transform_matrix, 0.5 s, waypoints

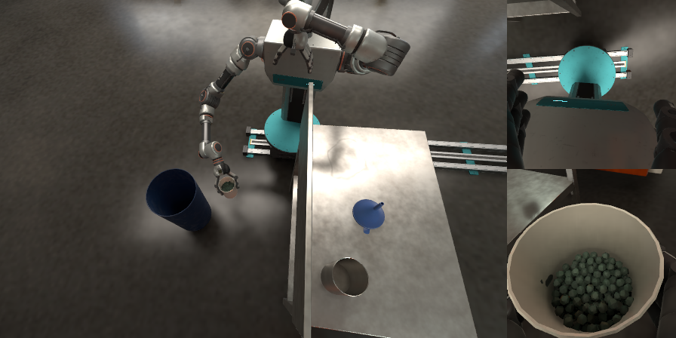R 700 -240 198, 69 52 -51, 60 -80 0, 75, tips 0 -50 145, 23 40 147, 0 43 147, -23 45 147. L 270 -15 699, 0 0 -100, 0 -100 0, 126, tips 0 76 145, 23 -74 147, 0 -74 147, -23 -74 147. Base. Camera 1102 89 1368, -42 -18 -89, -27 96 -6
right matrix: 0.406 0.600 0.689 0.700 0.302 -0.800 0.518 -0.240 0.862 -0.002 -0.506 0.198; gripper: 0.075; thumb: 0.000 -0.050 0.145; index: 0.023 0.040 0.147; middle: 0.000 0.043 0.147; ring: -0.023 0.045 0.147
left matrix: 1.000 0.000 -0.001 0.270 0.000 -1.000 0.002 -0.015 -0.001 -0.002 -1.000 0.699; gripper: 0.126; thumb: 0.000 0.076 0.145; index: 0.023 -0.074 0.147; middle: 0.000 -0.074 0.147; ring: -0.023 -0.074 0.147
base: 0.000 0.000 0.000

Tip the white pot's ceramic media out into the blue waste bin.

right matrix: 0.406 0.599 0.690 0.700 0.303 -0.801 0.517 -0.239 0.862 -0.001 -0.507 0.199; gripper: 0.061; thumb: 0.000 -0.034 0.144; index: 0.023 0.030 0.146; middle: 0.000 0.032 0.146; ring: -0.023 0.033 0.146
left matrix: 1.000 0.001 0.000 0.270 0.001 -1.000 -0.001 -0.013 0.000 0.001 -1.000 0.699
base: 0.003 -0.018 -0.084
